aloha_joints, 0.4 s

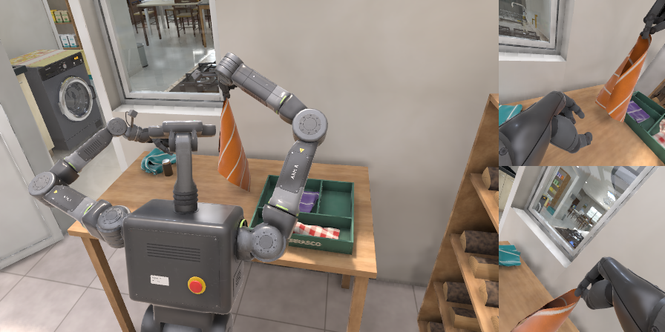R joints 155 19 -88 77 90 -74 46, 586 4 1159, 32 10 -94, 89 31 33, 0, tips 8 51 119, 19 40 120, 7 45 63, -10 43 56, -22 42 51. L joints 121 73 -78 105 128 -59 33, 513 213 972, -21 -74 -64, -96 28 0, 17, tips 15 -24 125, 15 -70 125, 6 -43 75, -10 -40 66, -22 -39 60. Torso joints 91. Base. Camera -551 -347 1605, 82 21 -53, 20 -98 -6
[2.105, 1.278, -1.354, 1.826, 2.229, -1.033, 0.573, 0.18, 0.015, -0.024, 0.125, 0.015, -0.070, 0.125, 0.006, -0.043, 0.075, -0.010, -0.040, 0.066, -0.022, -0.039, 0.060, 2.705, 0.331, -1.528, 1.343, 1.577, -1.299, 0.799, 0.00, 0.008, 0.051, 0.119, 0.019, 0.040, 0.120, 0.007, 0.045, 0.063, -0.010, 0.043, 0.056, -0.022, 0.042, 0.051, 0.091, 0.000, 0.000, 0.000]

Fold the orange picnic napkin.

[2.108, 1.278, -1.353, 1.827, 2.228, -1.035, 0.575, 0.18, 0.015, -0.024, 0.125, 0.015, -0.070, 0.125, 0.006, -0.043, 0.074, -0.010, -0.040, 0.066, -0.021, -0.039, 0.060, 2.701, 0.345, -1.415, 1.350, 1.514, -1.435, 0.823, 0.00, 0.017, 0.058, 0.117, 0.020, 0.035, 0.117, 0.006, 0.045, 0.063, -0.010, 0.043, 0.055, -0.021, 0.042, 0.051, 0.090, 0.000, 0.000, 0.000]
